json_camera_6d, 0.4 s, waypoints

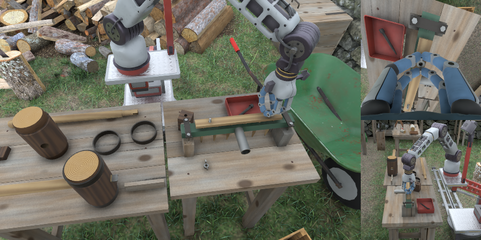R 300 -35 747, 3 63 78, 37 72 -59, 0, tips 19 -5 147, 18 9 147, -18 5 146, -18 -9 146. Base. Camera 739, -3 -63 -78
{"arm": {"position": [0.300, -0.035, 0.747], "rotation": [0.930, -0.301, 0.211, 0.367, 0.719, -0.591], "gripper": 0.000, "thumb": [0.019, -0.005, 0.147], "index": [0.018, 0.009, 0.147], "middle": [-0.018, 0.005, 0.146], "ring": [-0.018, -0.009, 0.146]}, "base": [0.000, 0.000, 0.000]}

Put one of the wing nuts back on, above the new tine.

{"arm": {"position": [0.301, -0.033, 0.750], "rotation": [0.930, -0.301, 0.211, 0.366, 0.719, -0.591], "gripper": 0.000, "thumb": [0.018, 0.020, 0.131], "index": [0.018, -0.027, 0.123], "middle": [-0.018, -0.029, 0.123], "ring": [-0.018, 0.025, 0.124]}, "base": [0.000, 0.000, 0.000]}
